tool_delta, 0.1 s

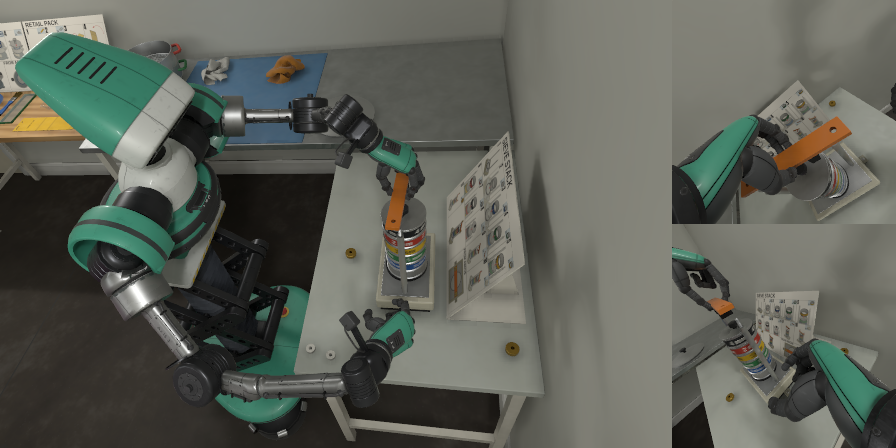R -38 873 485, -27 57 77, 94 1 33, 29, tips 15 16 125, 16 77 126, 6 43 74, -10 40 66, -21 39 59. L 23 759 708, 0 100 0, -97 0 23, 24, tips 15 -25 124, 24 -64 125, 6 -64 125, -10 -43 56, -22 -41 51. Base. Camera 1113, -12 76 64, 99 16 0

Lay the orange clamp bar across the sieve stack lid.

R500500500500500500501t501500500i500500500m500500500r500500500l500500500 L491482506501500491485t504468487i497516495m499516493r500500500l500500500 B500500500
